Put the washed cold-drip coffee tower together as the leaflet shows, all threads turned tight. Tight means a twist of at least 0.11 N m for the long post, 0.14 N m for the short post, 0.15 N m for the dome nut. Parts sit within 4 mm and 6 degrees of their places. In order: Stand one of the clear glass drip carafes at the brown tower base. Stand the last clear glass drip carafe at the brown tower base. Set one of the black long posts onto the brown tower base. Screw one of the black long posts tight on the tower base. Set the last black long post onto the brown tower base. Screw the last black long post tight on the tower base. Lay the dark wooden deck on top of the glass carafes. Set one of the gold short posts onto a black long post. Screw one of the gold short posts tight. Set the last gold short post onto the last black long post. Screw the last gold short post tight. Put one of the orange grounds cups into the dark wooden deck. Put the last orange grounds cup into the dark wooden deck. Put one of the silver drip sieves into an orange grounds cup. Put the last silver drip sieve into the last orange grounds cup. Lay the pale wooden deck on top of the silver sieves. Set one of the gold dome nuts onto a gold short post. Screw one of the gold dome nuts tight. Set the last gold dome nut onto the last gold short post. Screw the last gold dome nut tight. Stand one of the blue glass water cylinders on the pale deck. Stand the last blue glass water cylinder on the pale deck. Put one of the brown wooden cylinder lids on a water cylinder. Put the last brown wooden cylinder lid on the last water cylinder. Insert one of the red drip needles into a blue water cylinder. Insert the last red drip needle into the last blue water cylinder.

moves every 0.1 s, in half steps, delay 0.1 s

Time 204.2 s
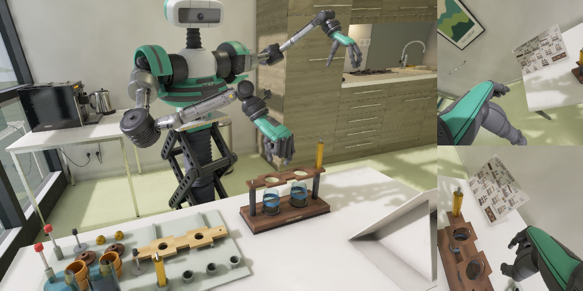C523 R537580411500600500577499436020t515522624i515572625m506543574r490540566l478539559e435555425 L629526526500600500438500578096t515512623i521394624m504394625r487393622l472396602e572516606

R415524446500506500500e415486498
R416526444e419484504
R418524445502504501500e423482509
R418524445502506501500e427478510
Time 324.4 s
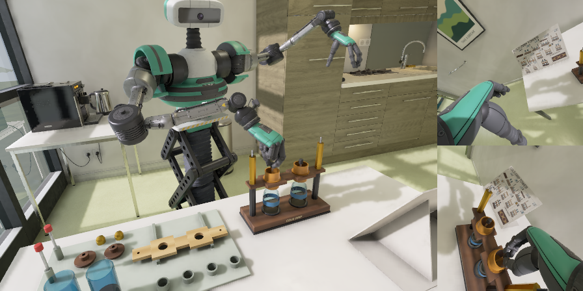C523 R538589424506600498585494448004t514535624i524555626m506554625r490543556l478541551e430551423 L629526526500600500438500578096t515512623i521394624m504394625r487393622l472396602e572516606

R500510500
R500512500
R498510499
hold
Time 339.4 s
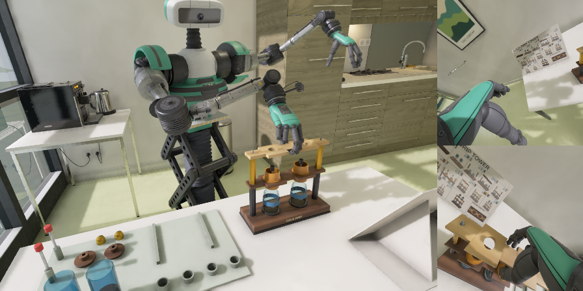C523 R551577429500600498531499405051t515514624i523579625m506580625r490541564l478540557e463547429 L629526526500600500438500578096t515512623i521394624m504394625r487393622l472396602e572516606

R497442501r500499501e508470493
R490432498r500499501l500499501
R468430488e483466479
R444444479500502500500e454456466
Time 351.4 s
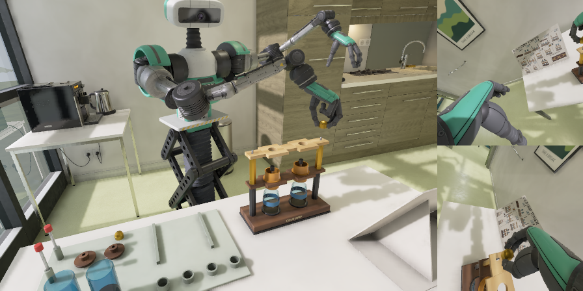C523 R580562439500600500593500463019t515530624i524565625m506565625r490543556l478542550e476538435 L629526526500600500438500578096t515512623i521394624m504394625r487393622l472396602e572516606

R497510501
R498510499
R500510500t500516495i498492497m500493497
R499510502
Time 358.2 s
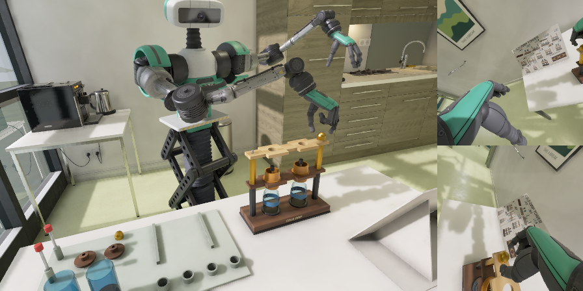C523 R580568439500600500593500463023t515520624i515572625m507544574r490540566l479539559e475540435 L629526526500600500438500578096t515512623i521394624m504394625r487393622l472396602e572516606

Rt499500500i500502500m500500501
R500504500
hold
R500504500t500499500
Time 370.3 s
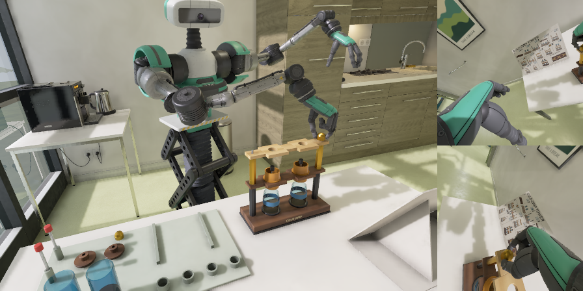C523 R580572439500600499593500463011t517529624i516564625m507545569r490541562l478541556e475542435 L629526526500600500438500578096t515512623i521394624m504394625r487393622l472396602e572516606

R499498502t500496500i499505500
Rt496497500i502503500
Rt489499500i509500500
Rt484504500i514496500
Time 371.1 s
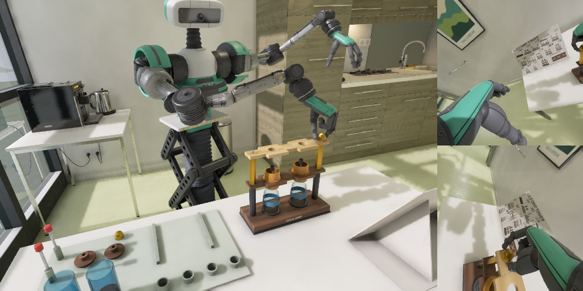C523 R580572439500600499593500463005t499532624i531561625m507545569r490541562l478541556e475542435 L629526526500600500438500578096t515512623i521394624m504394625r487393622l472396602e572516606

Rt514516497i492484494
Rt515511498i493487495
Rt515511498
Rt516512497i493487494
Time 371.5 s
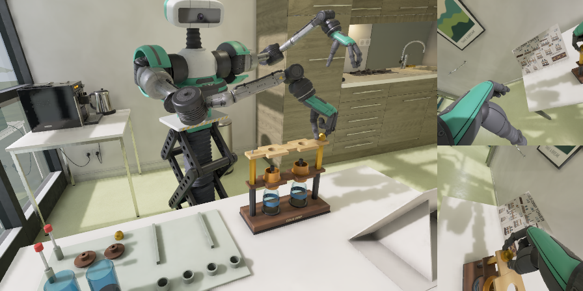C523 R580572439500600499593500463003t503534624i528560625m507545569r490541562l478541556e475542435 L629526526500600500438500578096t515512623i521394624m504394625r487393622l472396602e572516606

Rt515514496i493486494
Rt515516494i493485493
Rt514517494
Rt513518493i495483493
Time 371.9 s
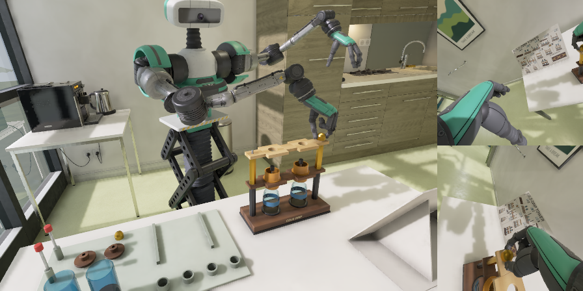C523 R580572439500600499593500463009t509530625i522563625m507545569r490541562l478541556e475542435 L629526526500600500438500578096t515512623i521394624m504394625r487393622l472396602e572516606

Rt511520493
Rt510520493i499482494
Rt503498499i499502500
Rt501495499i499505500
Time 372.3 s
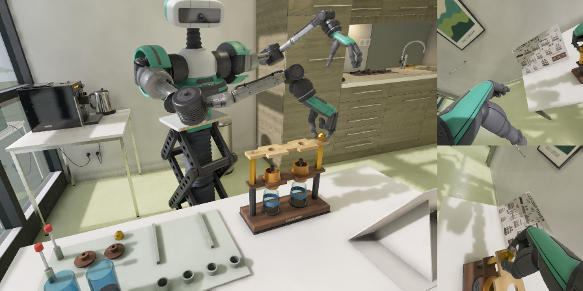C523 R580572439500600499593500463011t517529624i515565625m507545569r490541562l478541556e475542435 L629526525500600500438500578096t515512623i521394624m504394625r487393622l472396602e572516606

Rt498496500i500504500
Rt492498500i506502500
Rt486503500i513497500
Rt483507500i515494500
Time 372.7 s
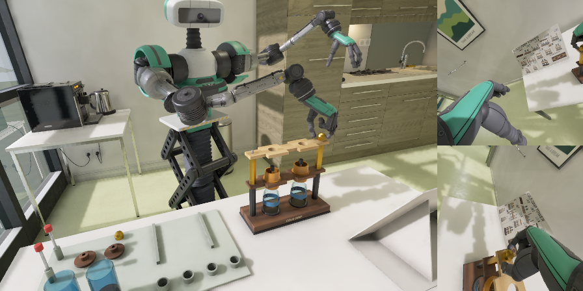C523 R580572439500600499593500463017t513525624i518569625m507545569r490541562l478541556e475542435 L629526526500600500438500578096t515512623i521394624m504394625r487393622l472396602e572516606

Rt489508500i511492499
Rt499511500i502490499
Rt509515498i494485496
Rt513517497i491483494
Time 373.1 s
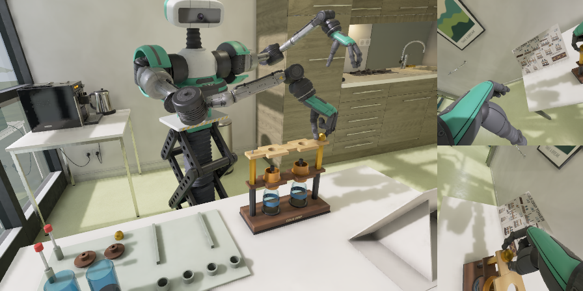C523 R580572439499600499593500463003t500534624i531559625m507545569r490541562l478541556e475542435 L629526526500600500438500578096t515512623i521394624m504394625r487393622l472396602e572516606

Rt515512498i492487495
Rt515511498
Rt515512497
Rt514514496i493487494
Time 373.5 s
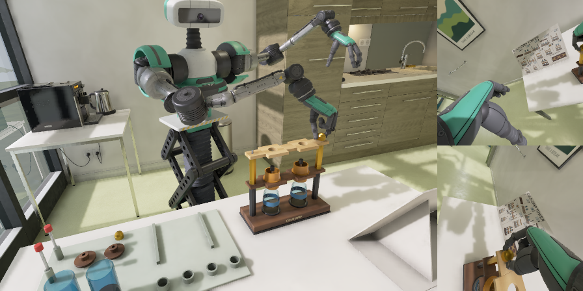C523 R580572439500600499593500463006t505532625i527560625m507545569r490541562l478541556e475542435 L629526526500600500438500578096t515512623i521394624m504394625r487393622l472396602e572516606

Rt513516495
Rt512518493i493485493
Rt510519493
Rt509520493i497483494
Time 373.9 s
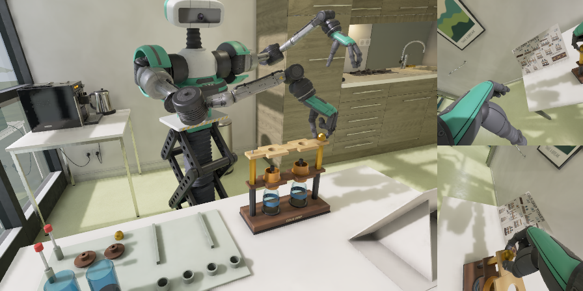C523 R580572439500600499593500463010t514529625i520564625m507545569r490541562l478541556e475542435 L629526526500600500438500578096t515512623i521394624m504394625r487393622l472396602e572516606

hold
Rt499499499i498502500
Rt497495500i498505500
Rt497495500
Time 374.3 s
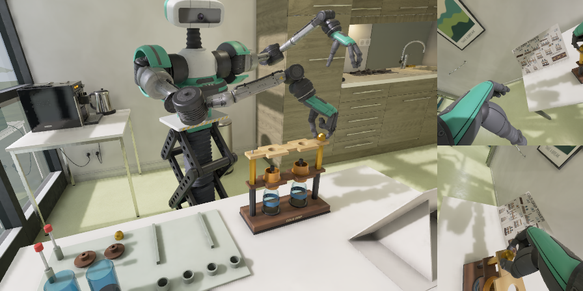C523 R580572439500600499593500463011t520529624i516566625m507545569r490541562l478541556e475542435 L629526526500600500438500578096t515512623i521394624m504394625r487393622l472396602e572516606

Rt493497500i503503500
Rt488500500i510499500
Rt484505500i515495500
Rt486507500i514493500
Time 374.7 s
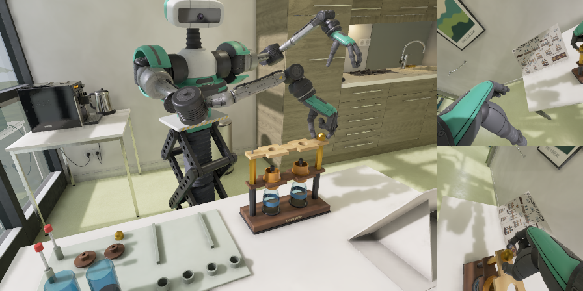C523 R580572439500600499593500463016t509525625i522568625m507545569r490541562l478541556e475542435 L629526525500600500438500578096t515512623i521394624m504394625r487393622l472396602e572516606

Rt495510499i506491499
Rt505514499i496487497
Rt512517497i491483494
Rt515512499i492487496
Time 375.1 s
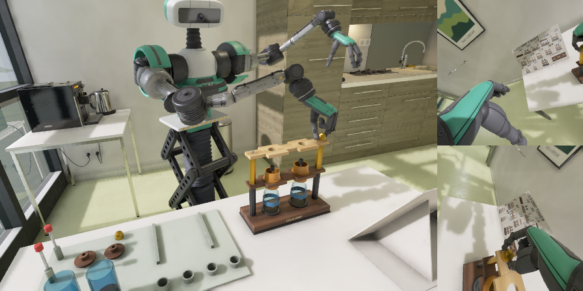C523 R580572439499600499593500463002t501534624i530558624m507545569r490541562l478541556e475542435 L629526526500600500438500578096t515512623i521394624m504394625r487393622l472396602e572516606

Rt515511498
Rt515511498i493488495
Rt514513496
Rt514515495i494486493
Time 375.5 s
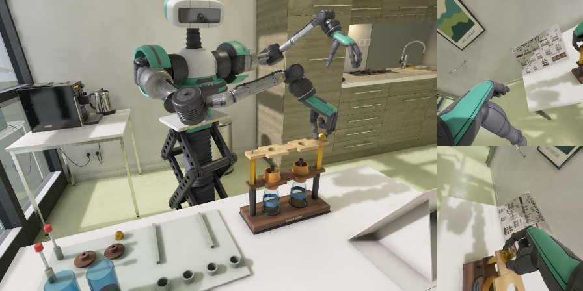C523 R580572439500600499593500463006t506531625i526561625m507545569r490541562l478541556e475542435 L629526526500600500438500578096t515512623i521394624m504394625r487393622l472396602e572516606

Rt513517494i494485493
Rt512518493i494484493
Rt511519493
Rt509520493i498483494
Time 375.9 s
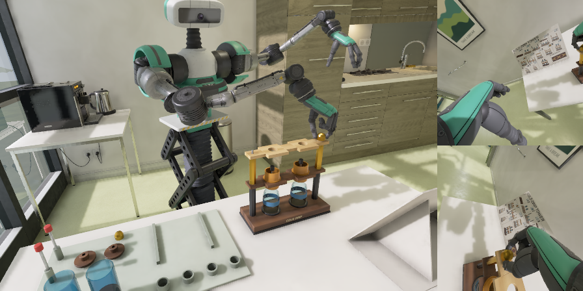C523 R580572439500600499593500463010t513529625i518564625m507545569r490541562l478541556e475542435 L629526526500600500438500578096t515512623i521394624m504394625r487393622l472396602e572516606

Rt503500499i498501500
Rt501498499i498504500
Rt500496499i499505500
Rt497497500i501503500
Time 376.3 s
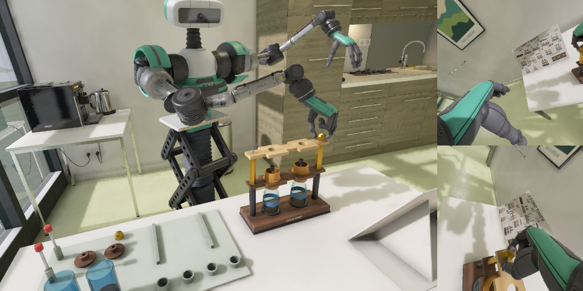C523 R580572439500600499593500463014t517527624i515567625m507545569r490541562l478541556e475542435 L629526526500600500438500578096t515512623i521394624m504394625r487393622l472396602e572516606

Rt491499500i508501500
Rt485503500i514497500
Rt484507500i515493500
Rt491508500i509492500
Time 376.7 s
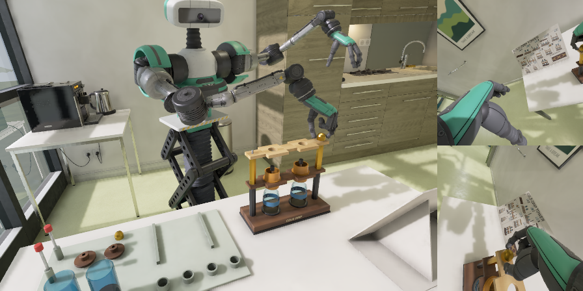C523 R580572439500600499593500463015t506526624i526567625m507545569r490541562l478541556e475542435 L629526526500600500438500578096t515512623i521394624m504394625r487393622l472396602e572516606

Rt502512499i500489498
Rt511516498i493484495
Rt513517497i491483494
Rt515511499i493488496
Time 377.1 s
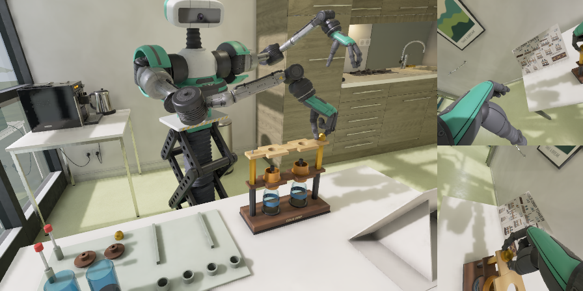C523 R580572439499600499593500463002t502534624i530558624m507545569r490541562l478541556e475542435 L629526526500600500438500578096t515512623i521394624m504394625r487393622l472396602e572516606

Rt515511498i493488495
Rt515512497i493487494
Rt514514496i492487494
Rt514516494
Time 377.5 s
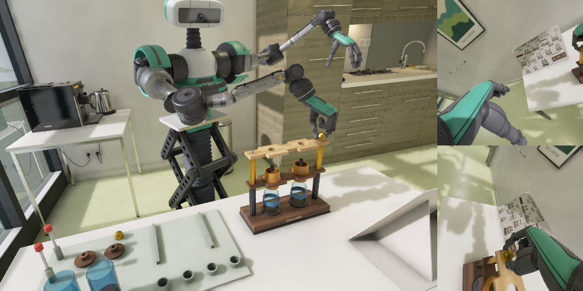C523 R580572439500600499593500463006t506531625i526560625m507545569r490541562l478541556e475542435 L629526526500600500438500578096t515512623i521394624m504394625r487393622l472396602e572516606

Rt513517494i494485494
Rt512519493i496484493
hold
Rt508520493i499482494
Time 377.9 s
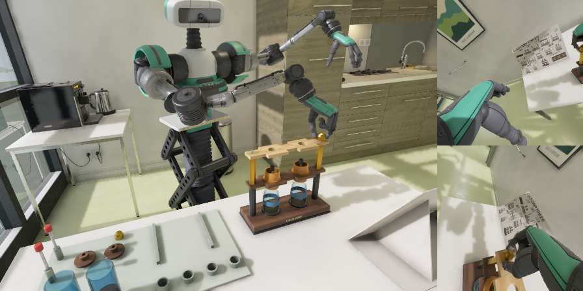C523 R580572439500600499593500463010t514529625i518564625m507545569r490541562l478541556e475542435 L629526526500600500438500578096t515512623i521394624m504394625r487393622l472396602e572516606

Rt502499499i498502500
Rt501496499i499505500
Rt499495500
Rt493497500i504502500
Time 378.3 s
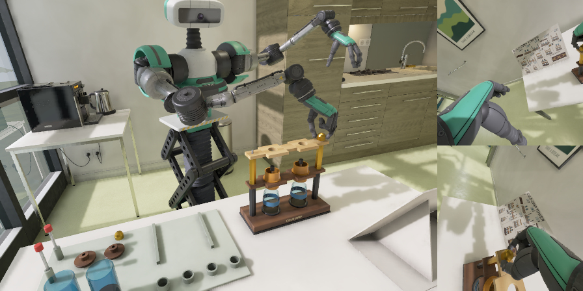C523 R580572439500600499593500463015t518526624i515568625m507545569r490541562l478541556e475542435 L629526526500600500438500578096t515512623i521394624m504394625r487393622l472396602e572516606

Rt487501500i511498500
Rt483506500i515494500
Rt487509500i512492500
Rt497510500i504491499
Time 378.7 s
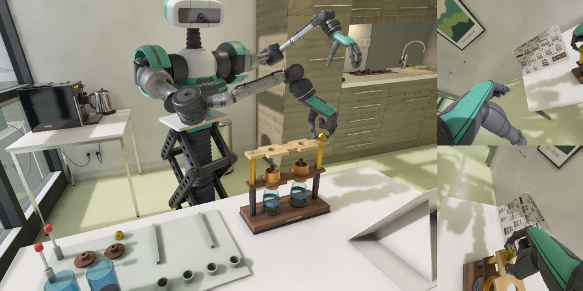C523 R580572439500600499593500463012t502528624i528565625m507545569r490541562l478541556e475542435 L629526526500600500438500578096t515512623i521394624m504394625r487393622l472396602e572516606

Rt507514499i495487497
Rt513517497i491483494
Rt516512498i493487495
hold
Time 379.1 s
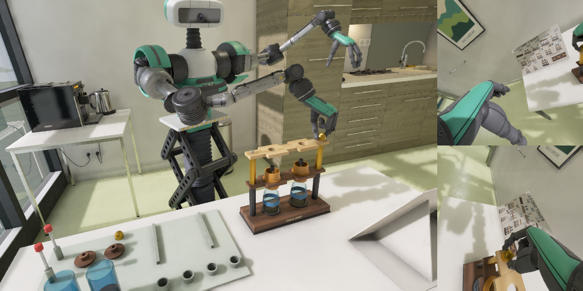C523 R580572439500600499593500463002t502534624i528559625m507545569r490541562l478541556e475542435 L629526526500600500438500578096t515512623i521394624m504394625r487393622l472396602e572516606

Rt515512497i493487494
Rt514513496
Rt514515495i492486494
Rt514516494
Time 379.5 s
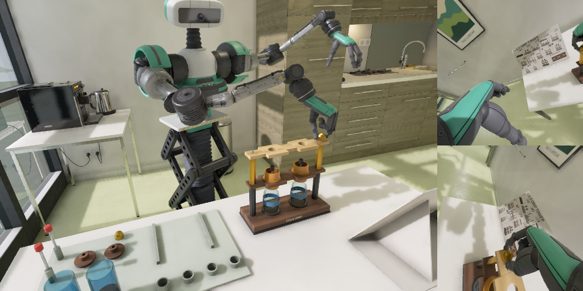C523 R580572439500600499593500463007t506531625i525562625m507545569r490541562l478541556e475542435 L629526526500600500438500578096t515512623i521394624m504394625r487393622l472396602e572516606

Rt513518494i494484494
Rt512519493
Rt510520493
Rt503500499i498501500
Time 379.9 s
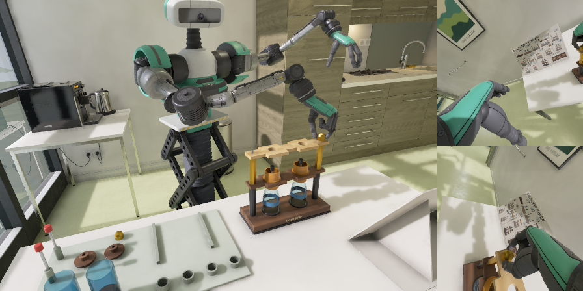C523 R580572439500600499593500463011t515529625i516564625m507545569r490541562l478541556e475542435 L629526526500600500438500578096t515512623i521394624m504394625r487393622l472396602e572516606

Rt501497500i498504500
Rt501496500i499505500
Rt497497500i502503500
Rt490500500i509500500
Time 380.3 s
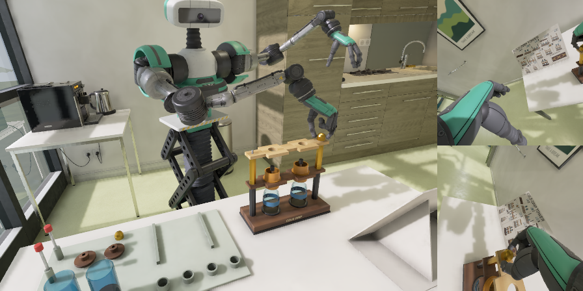C523 R580572439500600499593500463016t517526624i515569625m507545569r490541562l478541556e475542435 L629526526500600500438500578096t515512623i521394624m504394625r487393622l472396602e572516606

Rt484504500i514495500
Rt484507500i514492500
Rt492509500i507491499
Rt503513499i498488497
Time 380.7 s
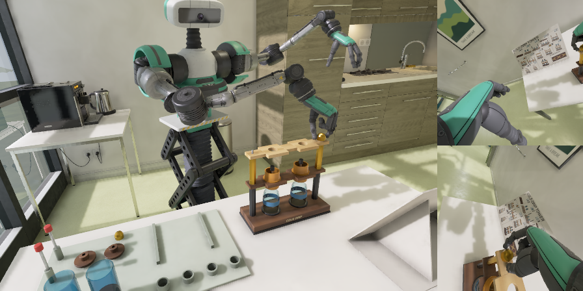C523 R580572439500600499593500463010t500529625i530563626m507545569r490541562l478541556e475542435 L629526526500600500438500578096t515512623i521394624m504394625r487393622l472396602e572516606

Rt512517498i492484495
Rt514517496i492484494
Rt516511498i493487495
hold
Rt515512497i492487494
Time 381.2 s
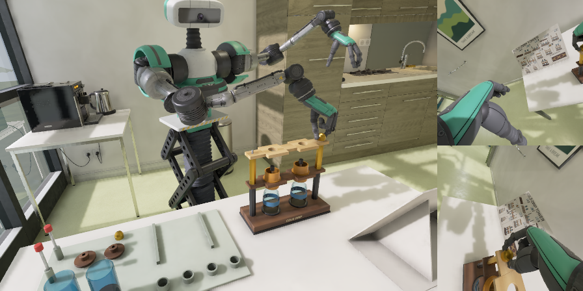C523 R580572439500600499593500463003t502534624i529559625m507545569r490541562l478541556e475542435 L629526526500600500438500578096t515512623i521394624m504394625r487393622l472396602e572516606

Rt515514495
Rt515516494i493485493
Ri494484493
Rt512519493
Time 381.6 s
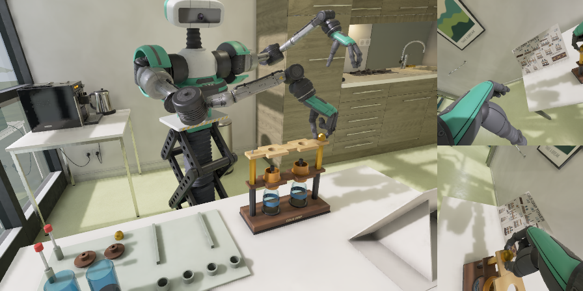C523 R580572439500600499593500463009t509529625i523563625m507545569r490541562l478541556e475542435 L629526526500600500438500578096t515512623i521394624m504394625r487393622l472396602e572516606

Rt509520493
Ri500482494
Rt499498499i498502500
Rt498495500i498505500
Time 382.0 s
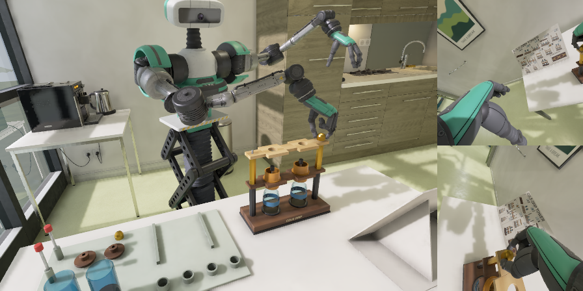C523 R580572439500600499593500463010t520529625i516564625m507545569r490541562l478541556e475542435 L629526526500600500438500578096t515512623i521394624m504394625r487393622l472396602e572516606

Rt496495500i500505500
Rt491498500i506502500
Rt485502500i512498500
Rt483507500i515493500
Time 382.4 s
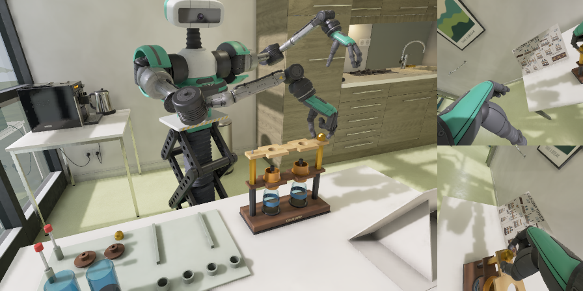C523 R580572439500600499593500463017t515525624i517569625m507545569r490541562l478541556e475542435 L629526526500600500438500578096t515512623i521394624m504394625r487393622l472396602e572516606

Rt489508500i511492500
Rt499511499i502490498
Rt509515498i494485496
Rt513517497i491483494
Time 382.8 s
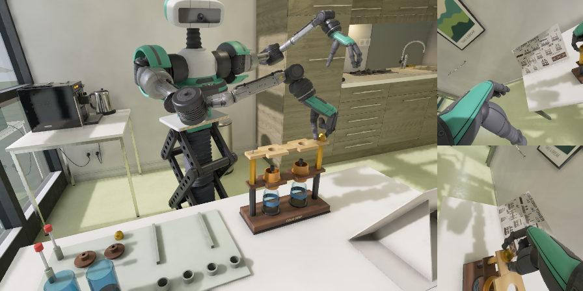C523 R580572439499600499593500463005t500533624i531561625m507545569r490541562l478541556e475542435 L629526526500600500438500578096t515512623i521394624m504394625r487393622l472396602e572516606

Rt515511499i493487496
Rt515511498i493488495
Rt515512497
Rt514514496i493487494
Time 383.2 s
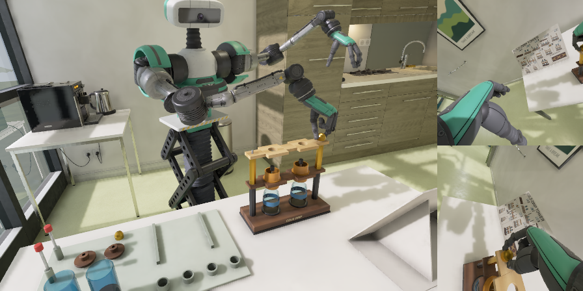C523 R580572439500600499593500463004t504533625i528559625m507545569r490541562l478541556e475542435 L629526526500600500438500578096t515512623i521394624m504394625r487393622l472396602e572516606

Rt514516495i493486494
Rt513517494
Rt512518493i495484493
Rt511519493
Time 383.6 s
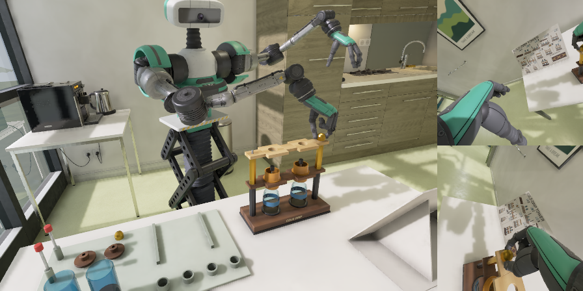C523 R580572439500600499593500463009t510529625i521563625m507545569r490541562l478541556e475542435 L629526526500600500438500578096t515512623i521394624m504394625r487393622l472396602e572516606

Rt509520493i498483494
Rt502499499i497502500
Rt500496499i498505500
Ri499505500
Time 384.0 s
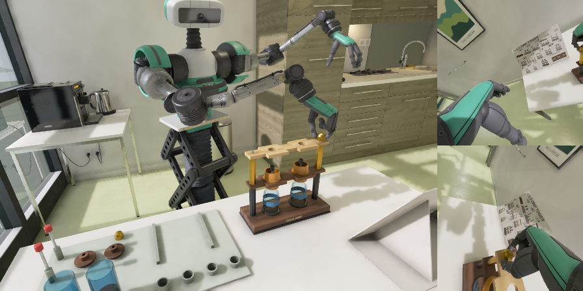C523 R580572439500600499593500463011t517528625i515565625m507545569r490541562l478541556e475542435 L629526525500600500438500578096t515512623i521394624m504394625r487393622l472396602e572516606

Rt495497500i504503500
Rt488501500i510499500
Rt484505500i515495500
Rt486508500i513493500
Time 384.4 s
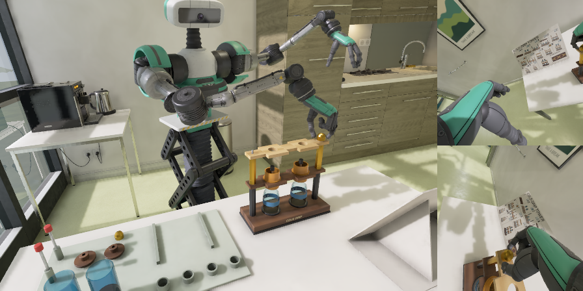C523 R580572439500600499593500463017t512525624i519569625m507545569r490541562l478541556e475542435 L629526526500600500438500578096t515512623i521394624m504394625r487393622l472396602e572516606

Rt495509500i506491499
Rt506513499i497487497
Rt513517498i492483495
Rt515512499i492487496
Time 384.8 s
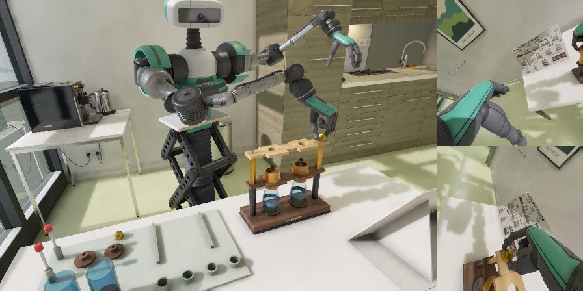C523 R580572439499600499593500463003t500534624i530559624m507545569r490541562l478541556e475542435 L629526526500600500438500578096t515512623i521394624m504394625r487393622l472396602e572516606

Rt515511498
Rt515512497i493487494
Rt514514496i493487494
Rt514515495i493486493
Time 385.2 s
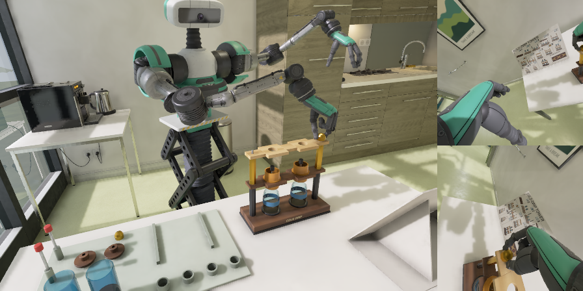C523 R580572439500600499593500463005t505532625i527560625m507545569r490541562l478541556e475542435 L629526526500600500438500578096t515512623i521394624m504394625r487393622l472396602e572516606

Rt514516494i493485493
Rt513518493
Rt512519493i496483494
hold
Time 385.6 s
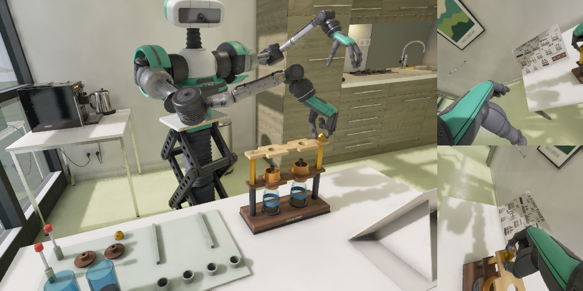C523 R580572439500600499593500463010t511529625i520563625m507545569r490541562l478541556e475542435 L629526526500600500438500578096t515512623i521394624m504394625r487393622l472396602e572516606

Rt504500500i497501500
Rt501498500i499503500
Rt500496500i499505500
Rt497497499i501503499
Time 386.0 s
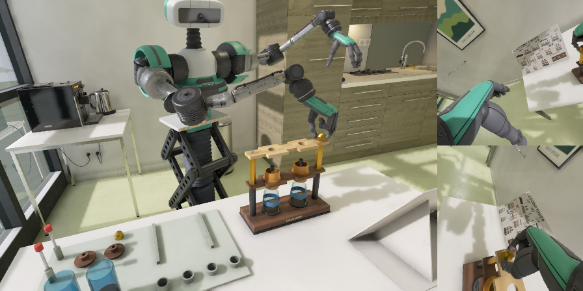C523 R580572439500600499593500463013t517527625i515566625m507545569r490541562l478541556e475542435 L629526526500600500438500578096t515512623i521394624m504394625r487393622l472396602e572516606

Rt491499500i507501500
Rt485503500i513496500
Rt484507500i515493500
Rt491509500i509492500
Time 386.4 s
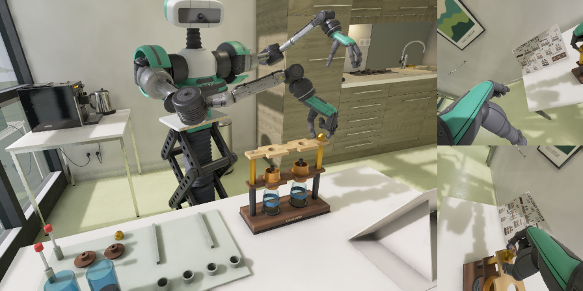C523 R580572439500600499593500463016t508525625i522568625m507545569r490541562l478541556e475542435 L629526526500600500438500578096t515512623i521394624m504394625r487393622l472396602e572516606

Rt501512499i500489498
Rt511516498i493485496
Rt514517497i492483494
Rt515511498i493487495
